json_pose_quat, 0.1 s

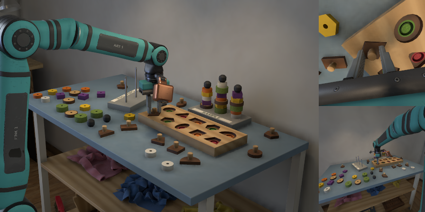R 628 220 874, 0 -1 -100, 100 5 0, 31. Camera 119 -1398 1512, 29 89 -34, 95 -31 1
{"arm": {"position": [0.628, 0.220, 0.874], "rotation": [0.004, 0.691, 0.723, -0.001], "gripper": 0.031}}

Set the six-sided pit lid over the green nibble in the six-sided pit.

{"arm": {"position": [0.628, 0.222, 0.885], "rotation": [0.004, 0.691, 0.723, 0.000]}}
